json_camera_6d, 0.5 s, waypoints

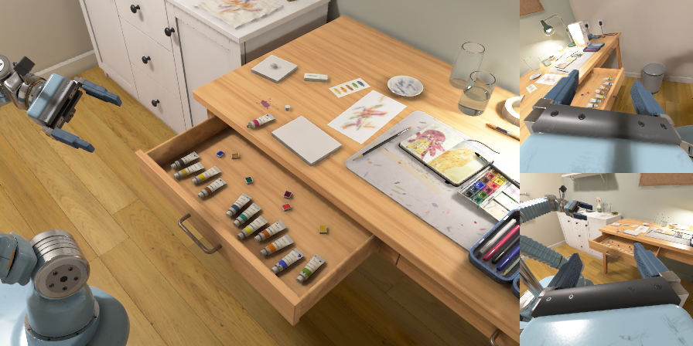R -283 251 544, 20 -66 73, 97 0 -26, 94. L -300 -95 880, 92 39 -11, -40 87 -29, 94. Camera 1548, -1 -69 -72
{"right": {"position": [-0.283, 0.251, 0.544], "rotation": [-0.170, -0.752, -0.637, 0.966, 0.001, -0.260], "gripper": 0.094}, "left": {"position": [-0.300, -0.095, 0.880], "rotation": [0.020, -0.311, -0.950, -0.402, 0.867, -0.293], "gripper": 0.094}}

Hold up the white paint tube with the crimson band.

{"right": {"position": [-0.283, 0.250, 0.544], "rotation": [-0.171, -0.752, -0.637, 0.966, 0.001, -0.260], "gripper": 0.094}, "left": {"position": [-0.254, -0.100, 0.925], "rotation": [0.048, 0.028, -0.998, -0.483, 0.875, 0.001], "gripper": 0.050}}
